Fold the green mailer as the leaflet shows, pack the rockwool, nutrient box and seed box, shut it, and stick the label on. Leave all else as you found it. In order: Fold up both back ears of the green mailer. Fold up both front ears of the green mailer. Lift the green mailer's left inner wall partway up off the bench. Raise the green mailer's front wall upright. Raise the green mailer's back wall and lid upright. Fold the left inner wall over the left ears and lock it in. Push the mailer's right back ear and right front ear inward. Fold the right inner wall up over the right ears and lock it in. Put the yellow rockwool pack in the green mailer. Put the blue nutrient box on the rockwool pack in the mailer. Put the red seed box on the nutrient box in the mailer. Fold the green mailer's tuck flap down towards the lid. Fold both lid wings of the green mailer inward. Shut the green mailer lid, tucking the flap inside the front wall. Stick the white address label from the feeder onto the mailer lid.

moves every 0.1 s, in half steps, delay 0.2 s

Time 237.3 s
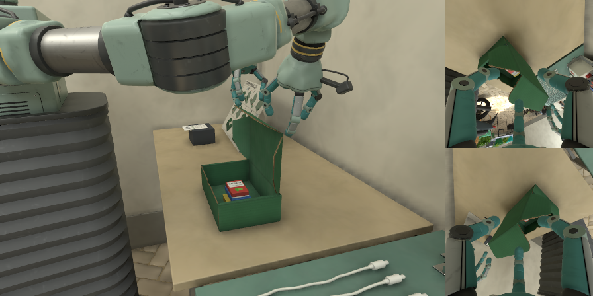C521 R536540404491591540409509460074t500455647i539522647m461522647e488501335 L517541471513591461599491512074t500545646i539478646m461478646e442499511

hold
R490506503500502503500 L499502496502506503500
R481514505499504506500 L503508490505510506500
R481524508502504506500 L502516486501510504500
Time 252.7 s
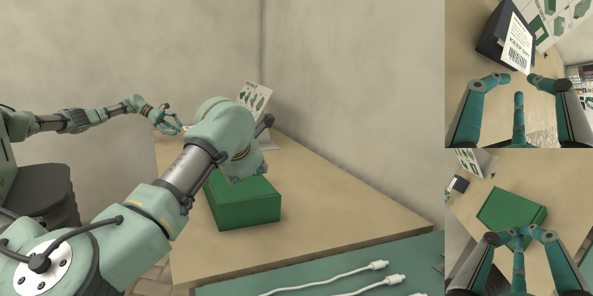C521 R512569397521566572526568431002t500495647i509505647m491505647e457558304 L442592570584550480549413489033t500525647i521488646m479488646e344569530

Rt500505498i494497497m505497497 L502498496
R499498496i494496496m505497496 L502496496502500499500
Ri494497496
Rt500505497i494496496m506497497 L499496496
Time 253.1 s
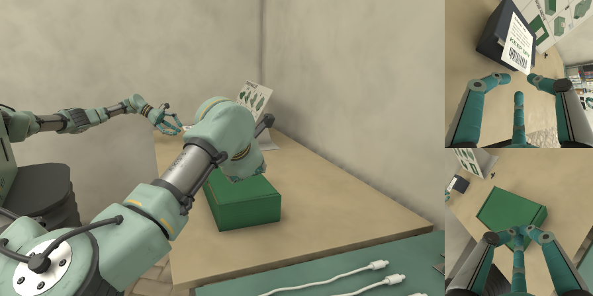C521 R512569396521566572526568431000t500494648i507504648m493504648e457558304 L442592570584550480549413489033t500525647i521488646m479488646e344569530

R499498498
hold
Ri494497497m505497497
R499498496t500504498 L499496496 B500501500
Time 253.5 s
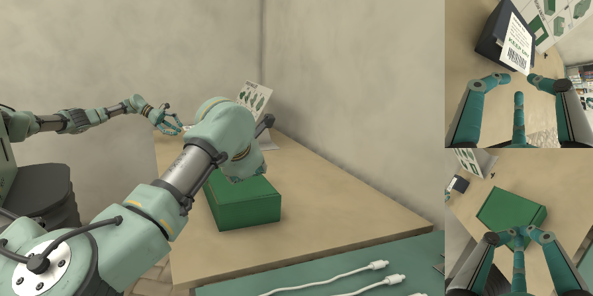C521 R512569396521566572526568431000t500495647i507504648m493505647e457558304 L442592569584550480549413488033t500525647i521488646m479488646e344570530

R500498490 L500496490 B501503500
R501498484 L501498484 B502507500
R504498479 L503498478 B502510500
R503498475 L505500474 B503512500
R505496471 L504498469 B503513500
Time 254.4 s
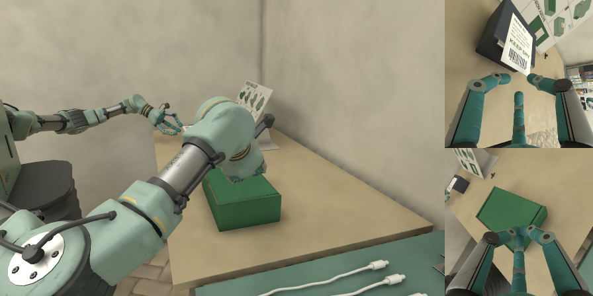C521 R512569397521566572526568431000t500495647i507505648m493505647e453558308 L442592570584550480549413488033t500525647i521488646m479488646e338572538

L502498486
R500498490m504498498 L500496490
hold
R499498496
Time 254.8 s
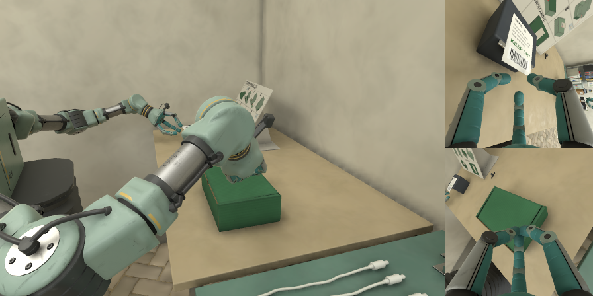C521 R512569397521566572526567431000t500494646i507505647m493505647e452557309 L442593570584550480549413489033t500525647i521488646m479488646e336573540

hold
hold
Rt500503498
hold
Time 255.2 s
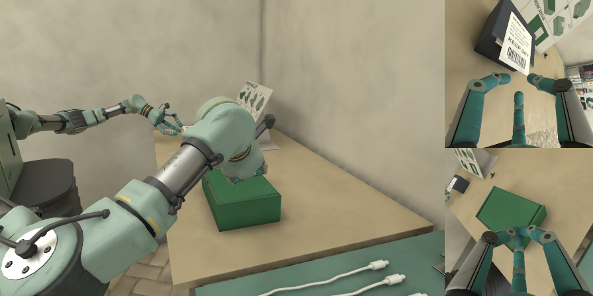C521 R512569396521566572526568431000t500494646i507505647m493505647e452557309 L442592569584550480549413488033t500525647i521488646m479488646e336573540

hold
L505494509
L513494520
L524492527
L532494525
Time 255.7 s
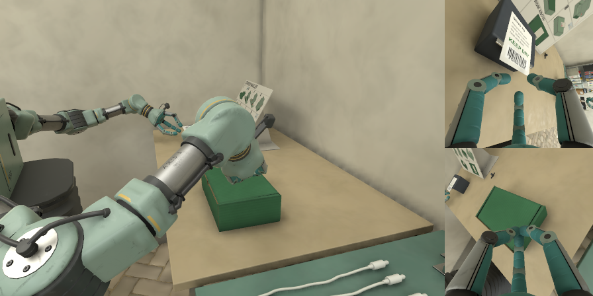C521 R512569396521566572526568431000t500494646i507505647m493505647e452557309 L443592570584550480548413488033t500525647i521488646m479488646e338573540

L532494518
L527496512
L515496506
hold
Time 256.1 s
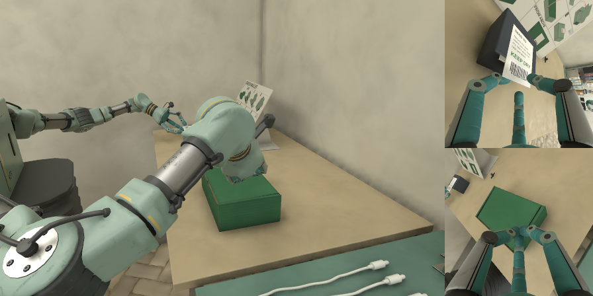C521 R512569396521566572526568431000t500494646i507505647m493505647e452557309 L448592574584550480548413489033t500525647i521488646m479488646e347570538

hold
hold
L498498497496496501500t500495500i497502500m503502500
L498498497490494500500i496502500m504502500
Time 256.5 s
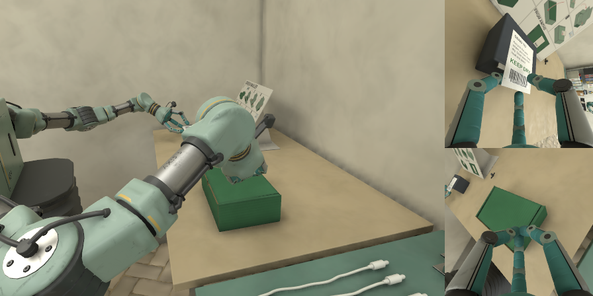C521 R512569396521566572526568431000t500494646i507505647m493505647e452557309 L450592575584550480549413488033t500525647i521488646m479488646e349569538

L498498497484490499500t500495500m504502500
L498498497479490499500t500495500i496502500m504502500
L498500497476488498500t500495500i496502500m504502500
L498498497476488498500t500495500i496502500m504503500
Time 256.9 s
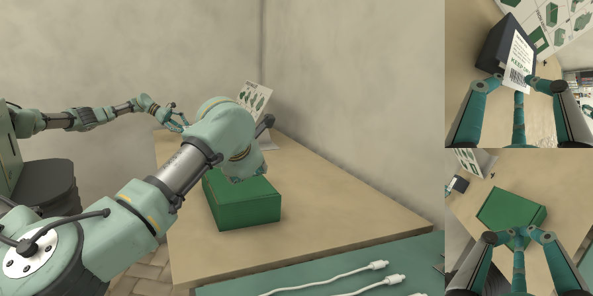C521 R512569396521566572526568431000t500494646i507505647m493505647e452557309 L450592575585549480549413497023t500519647i517490646m483490647e348570538

Rm504498498 L498500497479488499500t500495500i496502500m504503500
Ri496498498 L498498497484490499500t500495500i496503500m504503500
L498498497490494500500t500495500i496503500m505502500
L499498498t500494500i496503500m505502500
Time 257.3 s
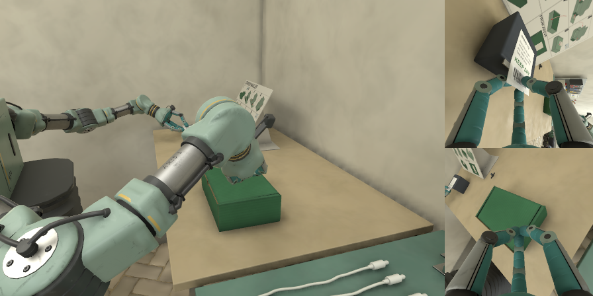C521 R512569396521566572526568431000t500494646i507505647m493505647e452557309 L450592575587545480548413512012t500512647i513492646m487493647e348572538

Lt500500499i496502500m505503499
L499498498t500501499i496502500m506504499
Li496502500m507505499
L497496500i496503500m507505499
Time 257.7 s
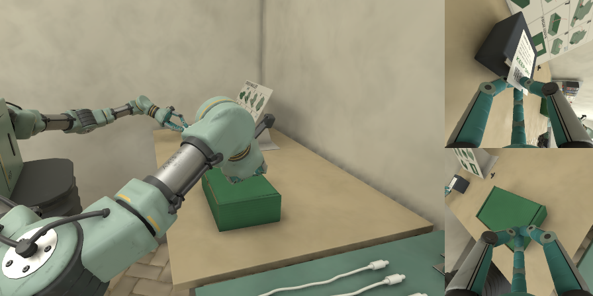C521 R512569396521566572526568431000t500494646i507505647m493505647e452557309 L449592575587545480548414514007t500512647i509495647m489493648e348572538

L496488498t500498499i498501499m505504497
L490476497t500494498i494503496m509506494
L484456495t500490496i491505494m513507491
L472440494498500501500t500490496i490505494m513507492
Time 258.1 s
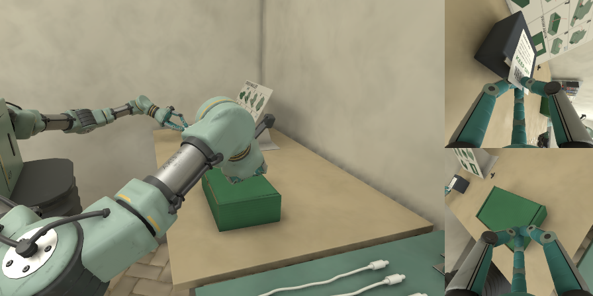C521 R512569396521566572526568431000t500494646i507505647m493505647e452557309 L450591574587545480548414514002t500511646i505497646m492496648e347572538

L464418490498500504500
L464406480498500507500
L476402453497500510500
L494410421496502511500
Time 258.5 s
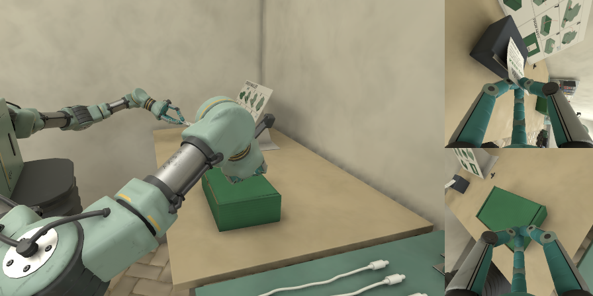C521 R512569396521566572526568431000t500494646i507505647m493505647e452557309 L445580573586547480550415515000t500509646i504497645m493497647e341567541

L521436387497502510500
L544464364498502507500
Ri496499498 L558484353499502506500
L563490350498502504500
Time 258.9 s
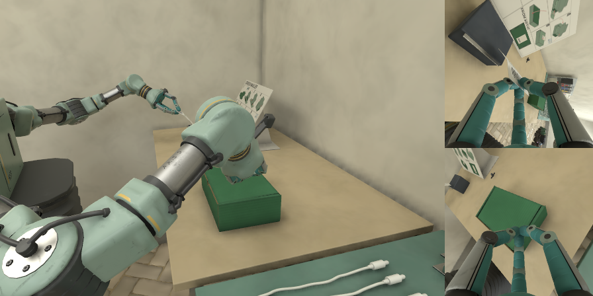C521 R512569396521566572526568431000t500494646i507505647m493505647e452557309 L446568558583551478555418516000t500509646i504497645m493497647e338563542

L563490350498502504500
L562490348498502504500e568512483
L560490349498502504500
L561490351
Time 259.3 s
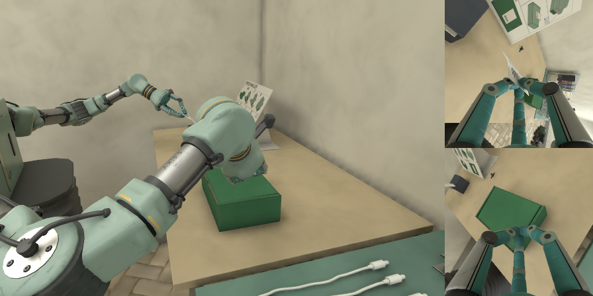C521 R512569396521566572526568431000t500494646i507505647m493505647e452557309 L457567532581553477557419516000t500509646i504497645m493497647e345564540

L563490353497502502500
Rt500502499 L561492351498502504500
L561490351
Rm504499498 L561490351498500504500
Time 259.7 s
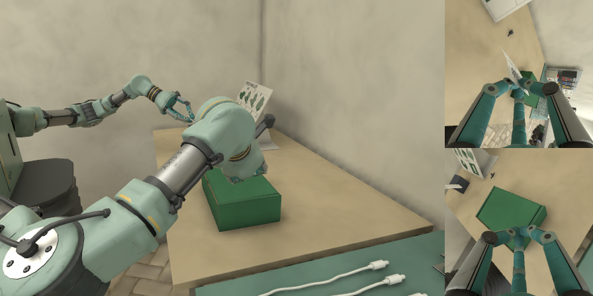C521 R512569396521566572526568431000t500494646i507505647m493505647e452557309 L468566507580555476559421516000t500509646i504497645m493497647e359565536

L561490351500502503500
L561492351498502504500
Rm504498498 L561490351500502503500
L561492354498500504500
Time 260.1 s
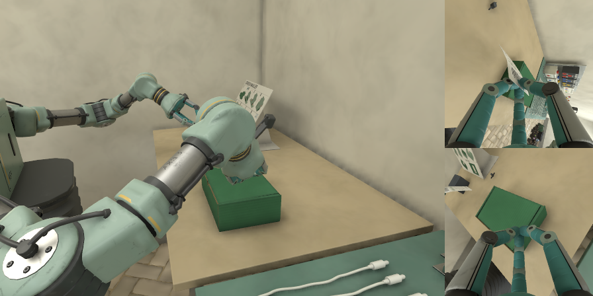C521 R512569396521566572526568431000t500494646i507505647m493505647e452557309 L479565482579557475561422516000t500509646i504497645m493497647e377562526

Ri496498498 L561490354500500503500
L560492355498502504500
L559490358500502503500
L555494366500502503500
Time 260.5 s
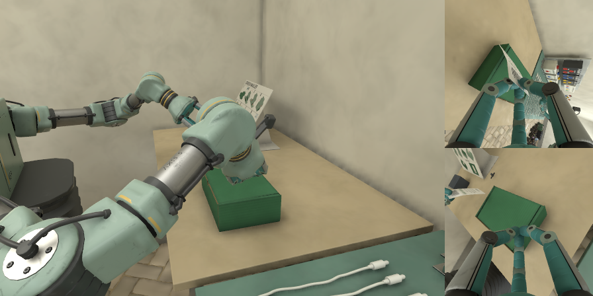C521 R512569396521566572526568431000t500494646i507505647m493505647e452557309 L490564457577558474563424516000t500509646i504497645m493497647e394558511

L551500380500500503500
L544508397
L537510418498500501500
L529510437
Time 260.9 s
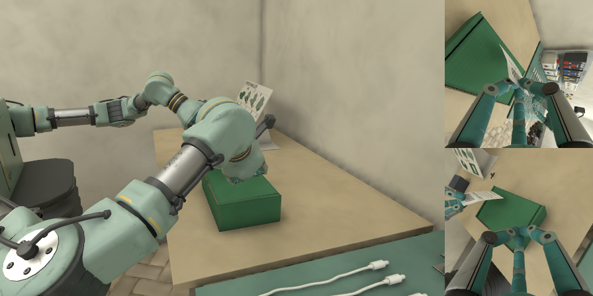C521 R512569396521566572526568431000t500494646i507505647m493505647e452557309 L499564435575560473565426516000t500509646i504497645m493497647e406555494

L518506461
Ri495498498
hold
hold
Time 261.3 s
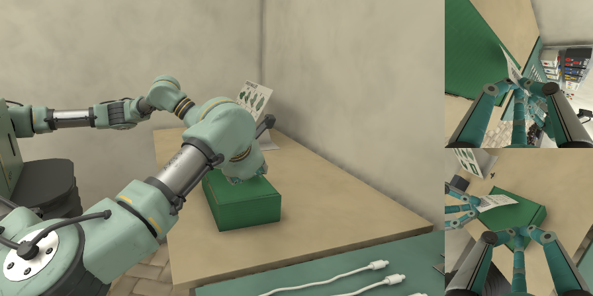C521 R512569396521566572526568431000t500494646i507505647m493505647e452557309 L503566427575560473565426516000t500509646i504497645m493497647e409555486

Rt500503498
hold
L497498502
L495496504
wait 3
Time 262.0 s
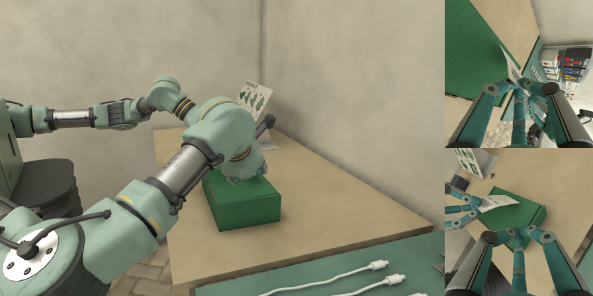C521 R512569396521566572526568431000t500494646i507505647m493505647e452557309 L503566427575560473565426516000t500509646i504497645m493497647e409555486

hold
L497510502
L497522502
L495532504
R497498502 L494528502500500500500
R500500513 L491526502
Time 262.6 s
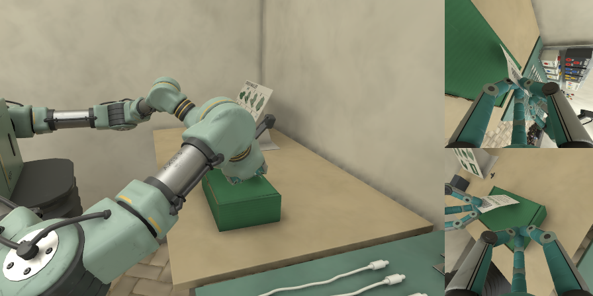C521 R512569396521566572526568431000t500494646i507505647m493505647e452557309 L503568427575560473565426516000t500509646i504497645m493497647e409557487

R504504525 L489526499
R509508541 L483530498
R511510550 L479534496e493518511
R513512556 L476538496e491516515
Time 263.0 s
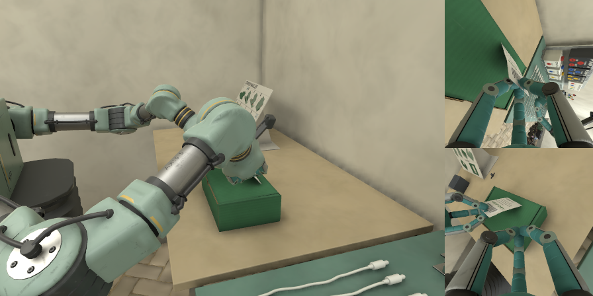C521 R513570398521566572526568431000t500494646i507505647m493505647e454558311 L502573427575560473565426516000t500509646i504497645m493497647e408561488

R514514557 L475538494
R513512556 L476538496
R514512550 L479536496
R510508543 L483532498
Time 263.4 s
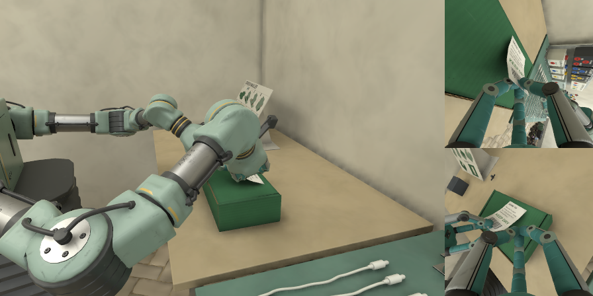C521 R515573407520566572526568431000t500494646i507505647m493505647e457559319 L499580426575560473565426516000t500509646i504497645m493497647e406564491

R507508538 L489524499
R502516549502498499500 L492514499
R498526562 L494506499
R495534575 L496500501
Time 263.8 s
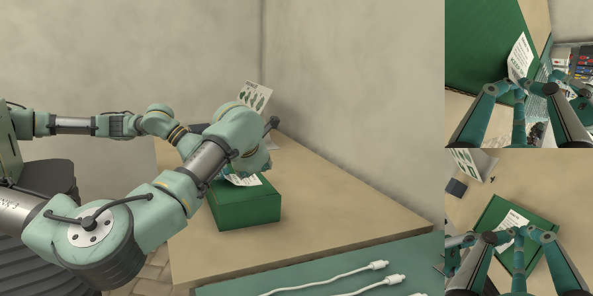C521 R518575415520566572526568431000t500494646i507505647m493505647e459560325 L497586426575560473565426516000t500509646i505497645m493496647e405568491

R495536575
R497538555
R497538532
R497532512
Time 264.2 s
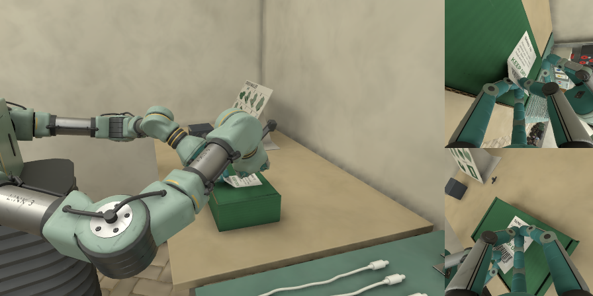C521 R518581426520565573527568432000t500494646i507505647m493505647e462564334 L497587426575560473565426516000t500509646i505497645m493496647e405568491

R497524502
R497518502
R498512501
Rm504498498
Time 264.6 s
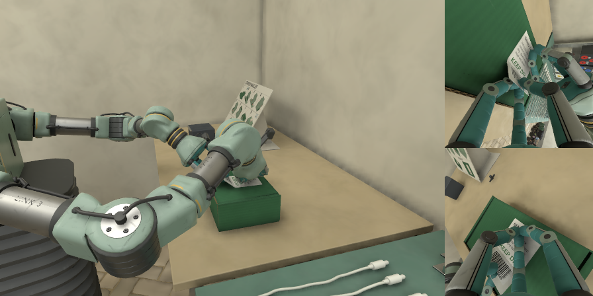C521 R518587429520565573527568432000t500494646i507505647m493504647e461566334 L497587426575560473565426516000t500509646i505497645m493496647e405568491

hold
R497506502t500503498
R497506502m504500498
hold
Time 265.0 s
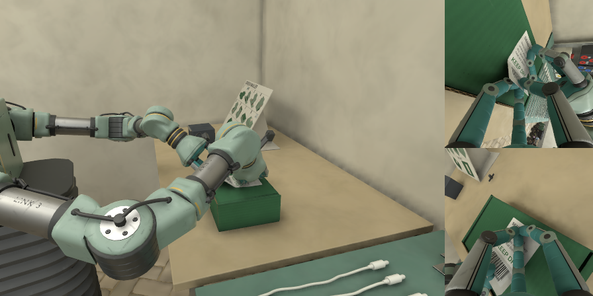C521 R518587429520565573527568432000t500493646i507504647m493503646e461567334 L497586426575560473565426516000t500509646i505497645m493496647e405568491

Lt500494497i493504496m509505495
Rt500503498m503501498 Lt500498499i498501499m503502499
Lt500501500i501500500m499500500
Lt500502500i502499500m498499500
Lt500503500i503498500m497498499
Lt500504500i504498500m497498499
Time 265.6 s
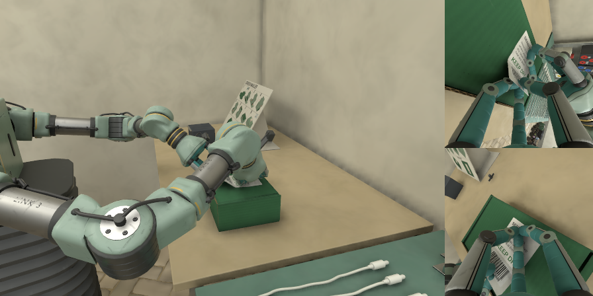C521 R518587429520565573527568432000t500492646i507504647m494503645e461567334 L496586426575560473565426516002t500511647i505497646m491495647e405568491

Rt500502498m502502499 Lt500505500i509495501m495497500
Lt500503500i510495501
Li511495502
Li511496503
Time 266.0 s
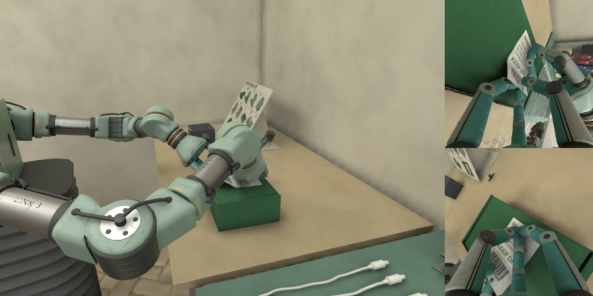C521 R518587429520565573527568432000t500492645i507504647m493502645e461567335 L497586425575560473565426516011t500516647i508494644m487492647e405568491

L498498504501500502500i511497503m499500499
Ri495499497 L497498502507504499500i506498502
Rt500502499 L493498501516508501500m501500499
Ri495499498 L486498498523514500500i502498502
